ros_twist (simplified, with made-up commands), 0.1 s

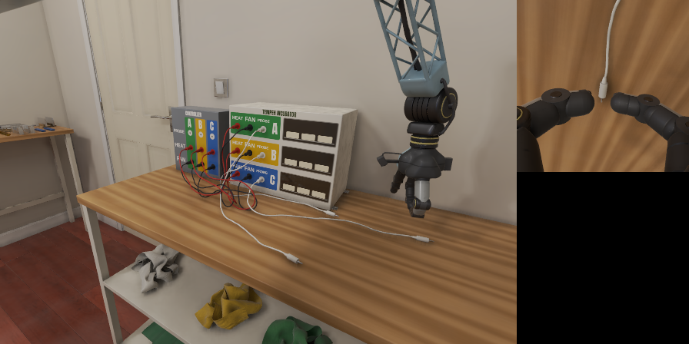R 783 -366 906, 0 -7 -100, 98 21 -2, 16, tips 0 -21 158, 30 125 156, 0 18 160, -30 125 157. Camera 39 -326 1222, 81 49 -33, 53 -85 3

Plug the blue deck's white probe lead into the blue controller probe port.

twist: {linear: {x: 0.018, y: -0.071, z: -0.063}, angular: {x: 0.00, y: 0.00, z: 0.00}}
gripper: {position: 0.016}
thumb: {thumb_x: 0.000, thumb_y: 0.000, thumb_z: 0.000}
index: {index_x: 0.000, index_y: 0.000, index_z: 0.000}
middle: {middle_x: 0.000, middle_y: 0.000, middle_z: 0.000}
ring: {ring_x: 0.000, ring_y: 0.000, ring_z: 0.000}
